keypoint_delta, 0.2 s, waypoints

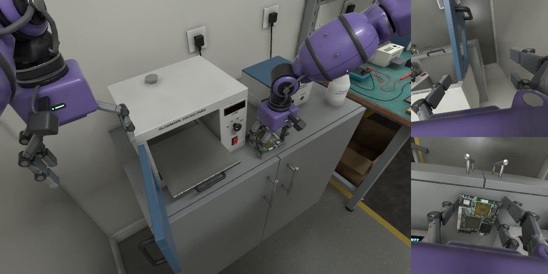R 176 568 539, -2 100 5, -90 0 -43, 94. L -229 298 275, 0 100 0, -86 0 -51, 128. Camera 591, -6 69 72, 100 8 0

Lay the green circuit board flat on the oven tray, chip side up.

R515477472488500496512500504 L500499499501501501501501501
